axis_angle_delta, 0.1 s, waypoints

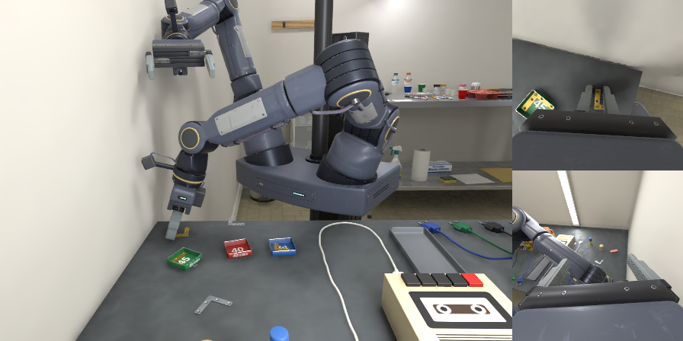R 471 -35 355, 53 75 -39, 82 -57 1, 110. L 532 -41 15, 25 -24 -94, -68 -73 0, 20. Camera 928 558 379, -72 -62 -31, -65 76 -3

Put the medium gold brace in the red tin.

right position: 0.0 0.1 0.0; rotation: -0.15 -0.99 -0.07 0.1
left position: 0.0 0.0 -0.2; gripper: 0.0
